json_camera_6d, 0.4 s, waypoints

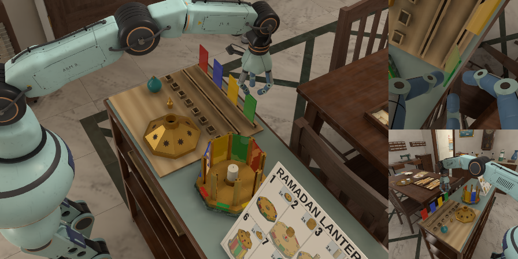R 186 -130 1332, 0 68 74, 87 -37 34, 30, tips 0 -23 147, 20 12 147, -20 11 146. Base. Camera 1052, -1 -67 -74
{"arm": {"position": [0.186, -0.130, 1.332], "rotation": [-0.502, -0.637, 0.585, 0.865, -0.371, 0.338], "gripper": 0.030, "thumb": [0.000, -0.023, 0.147], "index": [0.020, 0.012, 0.147], "middle": [-0.020, 0.011, 0.146]}, "base": [0.000, 0.000, 0.000]}

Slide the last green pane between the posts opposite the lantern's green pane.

{"arm": {"position": [0.187, -0.116, 1.347], "rotation": [-0.499, -0.638, 0.586, 0.867, -0.371, 0.334], "gripper": 0.030, "thumb": [0.000, -0.022, 0.147], "index": [0.019, 0.012, 0.147], "middle": [-0.020, 0.011, 0.146]}, "base": [0.000, 0.000, 0.000]}
